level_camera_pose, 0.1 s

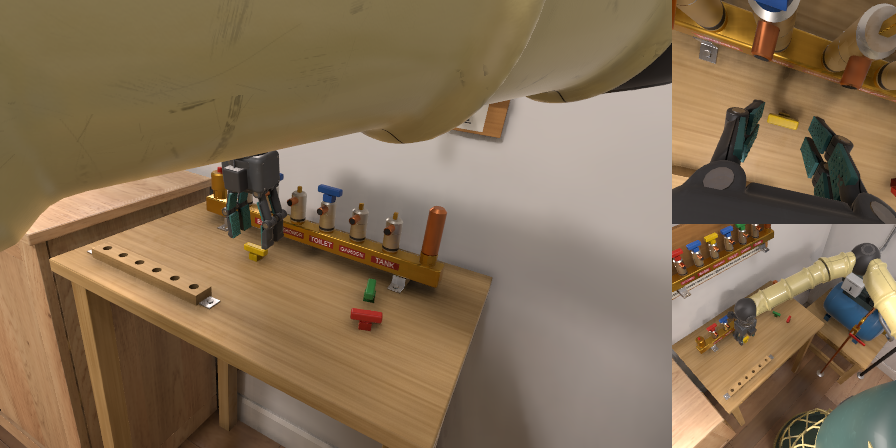R -113 312 651, 6 99 11, 88 0 -47, 60. Camera 1131, 4 40 91, 100 -9 0
R472578413506599511588500453060

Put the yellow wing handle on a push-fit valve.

R472579413506599511589500454060
